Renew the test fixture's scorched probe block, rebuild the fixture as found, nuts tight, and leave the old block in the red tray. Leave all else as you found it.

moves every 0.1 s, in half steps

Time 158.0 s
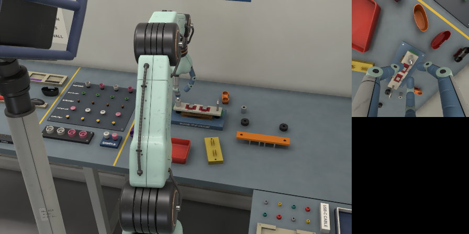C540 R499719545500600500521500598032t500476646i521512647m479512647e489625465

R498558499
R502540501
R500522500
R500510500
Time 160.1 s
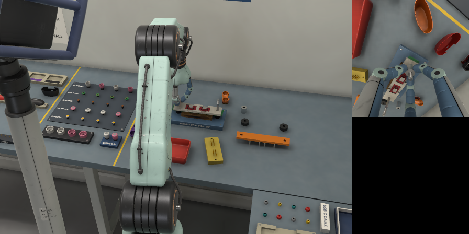C540 R498728545500600500521500598015t500484646i513507647m487508646e489627467

R500450500
R500434500t500503498i494497497m505497497
R505426495t500502499i495497498m504498498
R533440469
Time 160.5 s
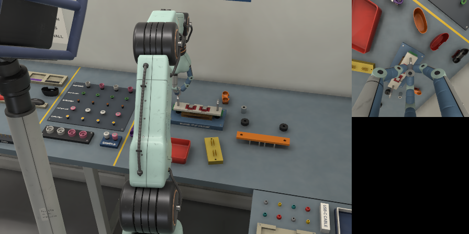C540 R499714545500600500521500598015t500483646i513507647m486508646e489623463

R563466442
R578492425t500503499
R581514422
R581526422i494497497m505498498
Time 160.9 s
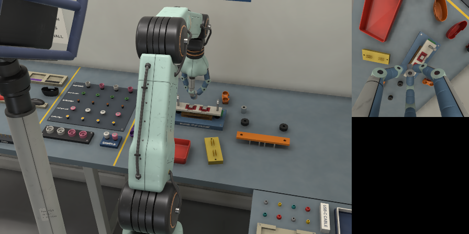C540 R515711530500600501521499598015t500483646i513507647m486508646e494614453

R581530422498502499500t500504498m506497497
R583532423t500505498i493497496m507497497
R581534422
R581538422
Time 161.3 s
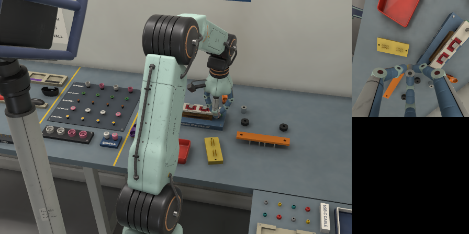C540 R533718513499600500522500598015t500484646i513507646m486508646e499611447

R580540424
R578542425
R572550430
R544564458
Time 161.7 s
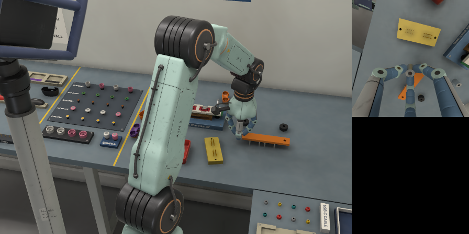C540 R550728497499600500522500598015t500484646i513507646m486508646e507612445

R514574487
R500562500
R498538501
R498520499
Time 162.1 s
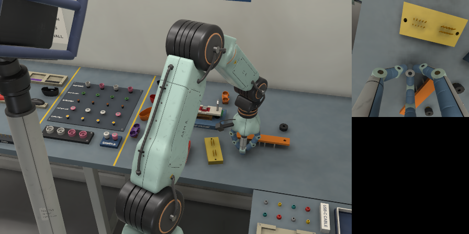C540 R552741495500600500522500598015t500484646i513507646m486508646e511617450

R500510500
R499504502
hold
hold
Rt500503499i495498498m505497498
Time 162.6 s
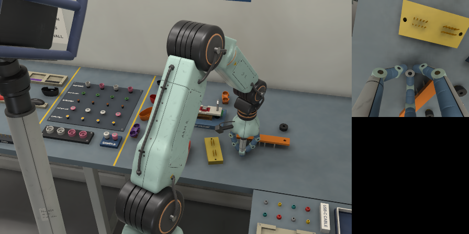C540 R552742495500600500522500598015t500484646i513507646m486508646e512617451

R500500500t500501499i498499499m502499499
Rt500499500i501501500m499501500
R500500500t500497500i503502500m497502500
Rt500495500i504502500m496503500
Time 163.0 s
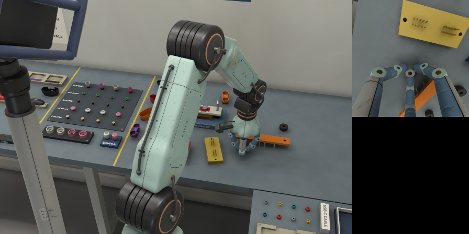C540 R552742495500600500522500598019t500481646i515508646m484509646e512617451

Rt500493500i507504500m494504500
Rt500496500
Rt500499500i503502500m498501500
R500492500t500489500i511507500m489506500
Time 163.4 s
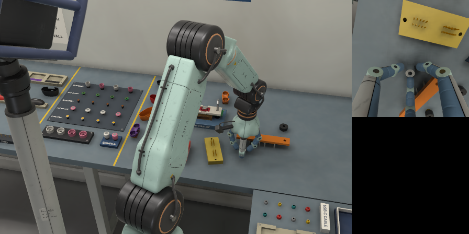C540 R552742495500600500522500598031t500476646i520512646m480512646e512617451

R500480500t500481500i517510500m483510500
R500462500
R500446500t500490500
R486440521
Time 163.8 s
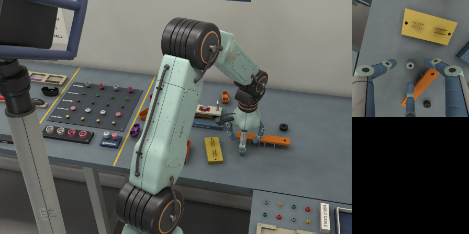C540 R552733495500600500522500598068t500458646i536521646m463521647e509614447

R462442550
R446446571502500501500
R441452575504500499500
R441456575
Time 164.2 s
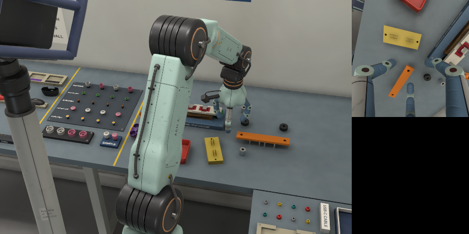C540 R540721510501600502522498598069t500457646i537521646m463522646e502612447

R440458577504500501500
R440462579504500501500
R440466579504498499500
R437474581504498499500
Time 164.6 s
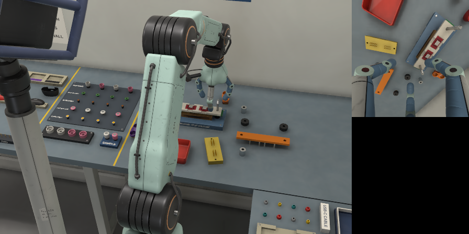C540 R526713528501600504521496598070t500457646i537521646m463522646e498614451

R435482582
R441508575504500501500
R452542564
R468572541
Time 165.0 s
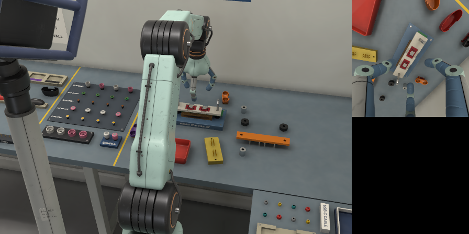C540 R514717543501600505521495598070t500457646i537522646m463522646e495621460

R488592515
R497584503
R501558498
R502532499502500499500
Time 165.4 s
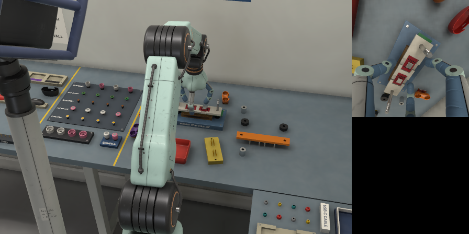C540 R513733544501600506521494597070t500457646i537521646m463522646e495628467

R502516499
hold
R500502500
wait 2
Rt500501500i499499500m501499500
